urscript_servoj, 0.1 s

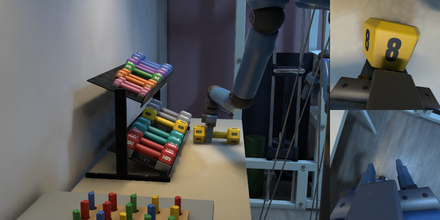R joints 42 -8 140 14 -106 -23, 371 -403 212, 46 -10 -88, -20 -98 1, 49. L joints -21 26 64 -6 -88 69, 575 53 19, 7 8 -99, 74 -67 0, 37. Torso joints 645. Base. Camera -996 1358 587, 81 -54 -21, -56 -83 0
servoj([0.7289, -0.1380, 2.4421, 0.2465, -1.8543, -0.4094]) # right
rq_move(123) # right
servoj([-0.3616, 0.4525, 1.1203, -0.1004, -1.5320, 1.1983]) # left
rq_move(156) # left
set_torso([0.645])
set_base([0.000, 0.000, 0.0000])

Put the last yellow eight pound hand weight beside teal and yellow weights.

servoj([0.7324, -0.1431, 2.4432, 0.2485, -1.8497, -0.4128]) # right
servoj([-0.4054, 0.4262, 1.2042, -0.2011, -1.5530, 1.2270]) # left
rq_move(183) # left
set_torso([0.646])
set_base([0.000, 0.000, -0.0002])
